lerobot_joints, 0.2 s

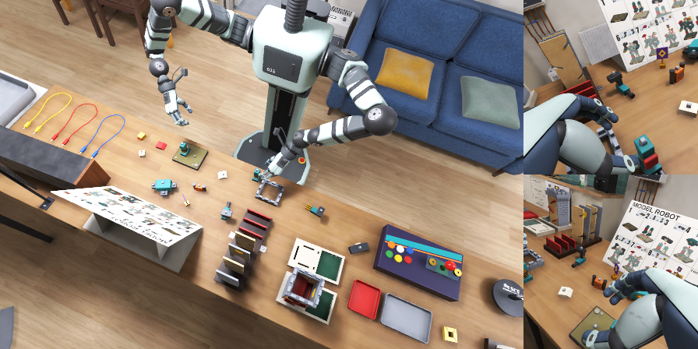R joints 139 23 -47 124 -67 -12 -34, 382 -280 203, -13 57 -81, 98 20 -1, 45, tips 13 10 104, 20 68 105, 5 68 105, -8 34 55. L joints 111 36 33 131 3 43 -18, 425 70 107, 1 -52 -86, -100 -3 0, 45, tips 13 -10 104, 20 -68 105, 5 -68 105, -8 -34 56. Torso joints 769. Base. Camera 959 208 1154, -43 -12 -89, -38 92 6
{"right_j1.pos": 138.9, "right_j2.pos": 22.9, "right_j3.pos": -47.1, "right_j4.pos": 124.2, "right_j5.pos": -67.2, "right_j6.pos": -11.8, "right_j7.pos": -33.9, "right_grip.pos": 56, "right_thumb_x.pos": 13.2, "right_thumb_y.pos": 9.9, "right_thumb_z.pos": 104.2, "right_index_x.pos": 19.6, "right_index_y.pos": 67.8, "right_index_z.pos": 105.0, "right_middle_x.pos": 5.0, "right_middle_y.pos": 67.7, "right_middle_z.pos": 104.9, "right_ring_x.pos": -8.2, "right_ring_y.pos": 33.5, "right_ring_z.pos": 55.3, "left_j1.pos": 110.7, "left_j2.pos": 35.7, "left_j3.pos": 32.9, "left_j4.pos": 131.1, "left_j5.pos": 2.7, "left_j6.pos": 43.4, "left_j7.pos": -17.6, "left_grip.pos": 55, "left_thumb_x.pos": 12.7, "left_thumb_y.pos": -10.5, "left_thumb_z.pos": 104.4, "left_index_x.pos": 19.6, "left_index_y.pos": -67.8, "left_index_z.pos": 105.4, "left_middle_x.pos": 5.4, "left_middle_y.pos": -67.7, "left_middle_z.pos": 105.2, "left_ring_x.pos": -8.4, "left_ring_y.pos": -34.1, "left_ring_z.pos": 55.6, "t1.pos": 768.9, "forward.pos": 0.0, "left.pos": 0.0, "turn_left.pos": 0.0}

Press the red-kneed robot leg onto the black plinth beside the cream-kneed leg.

{"right_j1.pos": 138.9, "right_j2.pos": 22.9, "right_j3.pos": -47.1, "right_j4.pos": 124.2, "right_j5.pos": -67.2, "right_j6.pos": -11.8, "right_j7.pos": -33.9, "right_grip.pos": 56, "right_thumb_x.pos": 13.3, "right_thumb_y.pos": 10.3, "right_thumb_z.pos": 104.1, "right_index_x.pos": 19.6, "right_index_y.pos": 67.8, "right_index_z.pos": 105.0, "right_middle_x.pos": 5.0, "right_middle_y.pos": 67.5, "right_middle_z.pos": 104.8, "right_ring_x.pos": -8.2, "right_ring_y.pos": 33.5, "right_ring_z.pos": 55.4, "left_j1.pos": 110.7, "left_j2.pos": 35.7, "left_j3.pos": 32.9, "left_j4.pos": 131.2, "left_j5.pos": 2.7, "left_j6.pos": 43.4, "left_j7.pos": -17.6, "left_grip.pos": 56, "left_thumb_x.pos": 12.8, "left_thumb_y.pos": -9.9, "left_thumb_z.pos": 104.5, "left_index_x.pos": 19.5, "left_index_y.pos": -67.8, "left_index_z.pos": 105.4, "left_middle_x.pos": 5.4, "left_middle_y.pos": -67.9, "left_middle_z.pos": 105.3, "left_ring_x.pos": -8.4, "left_ring_y.pos": -34.1, "left_ring_z.pos": 54.9, "t1.pos": 768.9, "forward.pos": 0.0, "left.pos": -0.1, "turn_left.pos": 0.0}
